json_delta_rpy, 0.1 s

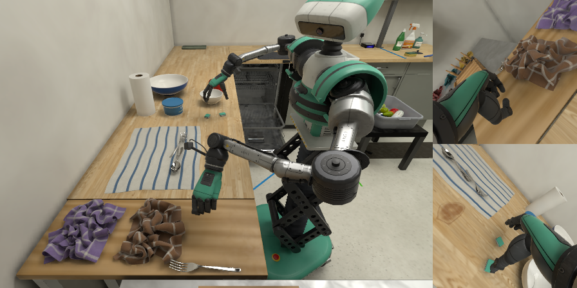R 422 -321 1041, -1 0 -100, 96 27 -1, 96, tips 15 -12 123, 21 106 124, 4 106 125, -13 107 122, -28 104 102. L 456 373 968, 2 4 -100, -36 -93 -5, 7, tips 17 -31 106, 18 -63 108, 6 -43 74, -10 -40 66, -21 -39 59. Base. Camera 397 856 1557, 2 -82 -57, -100 -2 -1

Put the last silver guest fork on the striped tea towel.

{"left": {"position": {"x": -1.7, "y": 18.6, "z": -3.9}, "rotation": {"roll": 0.0, "pitch": 0.1, "yaw": 2.5}}}
